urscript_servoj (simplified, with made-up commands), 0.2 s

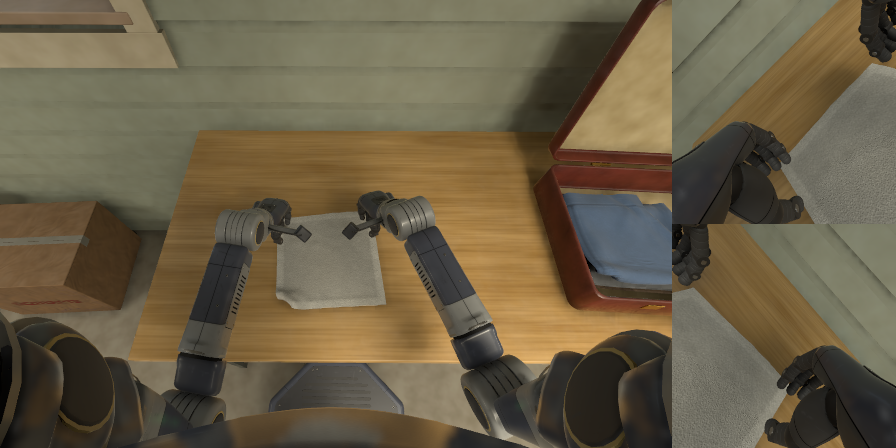R joints 27 11 -49 88 5 -57 4, 490 -73 879, 1 0 -100, 94 33 1, 37, tips 15 21 125, 21 73 125, 4 73 125, -12 74 122, -28 76 109. L joints 31 0 -39 96 -1 -58 1, 469 141 880, 1 0 -100, -99 13 -1, 39, tips 15 -20 125, 21 -74 125, 4 -74 125, -12 -74 122, -27 -76 109. Torso joints 716. Base. Head 1 60. Camera 100 1 1560, 50 1 -87, 2 -100 0
right: servoj([0.4665, 0.1862, -0.8623, 1.5395, 0.0919, -1.0034, 0.0764])
right: rq_move(158)
right: set_thumb([0.015, 0.021, 0.125])
right: set_index([0.021, 0.073, 0.125])
right: set_middle([0.004, 0.073, 0.125])
right: set_ring([-0.012, 0.074, 0.122])
right: set_little([-0.028, 0.076, 0.109])
left: servoj([0.5440, 0.0032, -0.6892, 1.6692, -0.0103, -1.0140, 0.0177])
left: rq_move(152)
left: set_thumb([0.015, -0.020, 0.125])
left: set_index([0.021, -0.074, 0.125])
left: set_middle([0.004, -0.074, 0.125])
left: set_ring([-0.012, -0.074, 0.122])
left: set_little([-0.027, -0.076, 0.109])
set_torso([0.716])
set_base([0.000, 0.000, 0.0000])
set_head([0.0182, 1.0485])

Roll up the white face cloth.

right: servoj([0.4020, 0.2805, -0.8625, 1.4207, 0.1248, -0.9522, 0.1388])
right: rq_move(152)
right: set_thumb([0.015, 0.020, 0.124])
right: set_middle([0.004, 0.075, 0.125])
right: set_little([-0.028, 0.077, 0.109])
left: servoj([0.5023, 0.0956, -0.7137, 1.5615, -0.0188, -0.9813, 0.1310])
left: set_index([0.021, -0.075, 0.125])
left: set_middle([0.004, -0.075, 0.125])
left: set_ring([-0.012, -0.075, 0.122])
left: set_little([-0.027, -0.077, 0.109])
set_base([0.000, 0.000, 0.0001])
set_head([0.0198, 1.0463])
